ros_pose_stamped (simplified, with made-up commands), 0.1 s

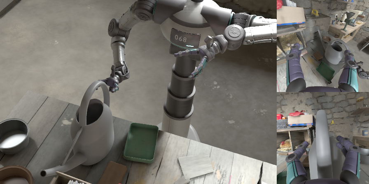R 310 -250 949, 93 0 38, 0 -100 0, 56, tips 0 -35 96, 8 32 97, -8 32 97. L 348 53 1207, 69 -66 -29, -69 -73 3, 83, tips 0 50 96, 8 -49 97, -8 -49 97. Camera 1105 168 1889, -64 -22 -73, -35 94 2
right_pose: {position: {x: 0.3103, y: -0.2497, z: 0.9491}, orientation: {x: -0.557, y: 0.000, z: -0.830, w: 0.001}}
right_gripper: {position: 0.0556}
right_thumb: {thumb_x: 0.0000, thumb_y: -0.0350, thumb_z: 0.0961}
right_index: {index_x: 0.0076, index_y: 0.0319, index_z: 0.0966}
right_middle: {middle_x: -0.0076, middle_y: 0.0319, middle_z: 0.0966}
left_pose: {position: {x: 0.3478, y: 0.0535, z: 1.2074}, orientation: {x: 0.750, y: -0.289, z: 0.549, w: 0.229}}
left_gripper: {position: 0.0832}
left_thumb: {thumb_x: 0.0000, thumb_y: 0.0500, thumb_z: 0.0960}
left_index: {index_x: 0.0076, index_y: -0.0494, index_z: 0.0967}
left_middle: {middle_x: -0.0076, middle_y: -0.0494, middle_z: 0.0967}

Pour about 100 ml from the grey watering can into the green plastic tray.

right_pose: {position: {x: 0.3328, y: -0.2495, z: 0.9450}, orientation: {x: -0.547, y: -0.002, z: -0.837, w: -0.001}}
right_gripper: {position: 0.0487}
right_thumb: {thumb_x: 0.0000, thumb_y: -0.0310, thumb_z: 0.0961}
right_index: {index_x: 0.0076, index_y: 0.0269, index_z: 0.0966}
right_middle: {middle_x: -0.0076, middle_y: 0.0269, middle_z: 0.0966}
left_pose: {position: {x: 0.3476, y: 0.0536, z: 1.2078}, orientation: {x: 0.750, y: -0.289, z: 0.549, w: 0.229}}
